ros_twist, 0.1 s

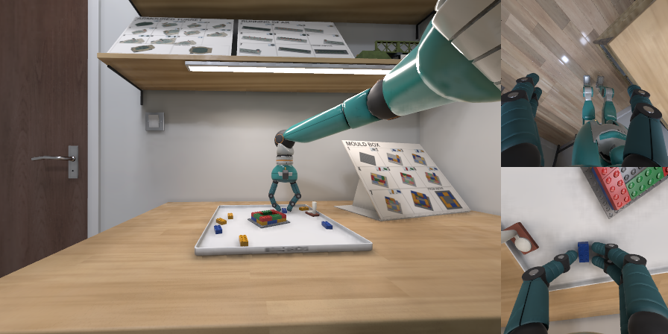R 483 -568 23, 1 1 -100, 78 62 1, 21, tips 0 -19 145, 12 18 147, -12 18 147. L 470 156 219, 0 0 -100, 0 -100 0, 126, tips 0 75 145, 12 -74 147, -12 -74 147. Base. Head -46 0. Camera 158 -65 162, 70 -72 0, -72 -70 0

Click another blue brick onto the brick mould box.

right_twist: {linear: {x: -0.003, y: -0.004, z: -0.016}, angular: {x: 0.00, y: 0.00, z: 0.00}}
right_gripper: {position: 0.021}
right_thumb: {thumb_x: 0.000, thumb_y: 0.000, thumb_z: 0.000}
right_index: {index_x: 0.000, index_y: 0.000, index_z: 0.000}
right_middle: {middle_x: 0.000, middle_y: 0.000, middle_z: 0.000}
left_twist: {linear: {x: 0.000, y: 0.000, z: 0.000}, angular: {x: 0.00, y: 0.00, z: 0.00}}
left_gripper: {position: 0.126}
left_thumb: {thumb_x: 0.000, thumb_y: 0.000, thumb_z: 0.000}
left_index: {index_x: 0.000, index_y: 0.000, index_z: 0.000}
left_middle: {middle_x: 0.000, middle_y: 0.000, middle_z: 0.000}
cmd_vel: {linear: {x: 0.000, y: 0.000}, angular: {z: 0.00}}
head: {pan: 0.00, tilt: 0.00}
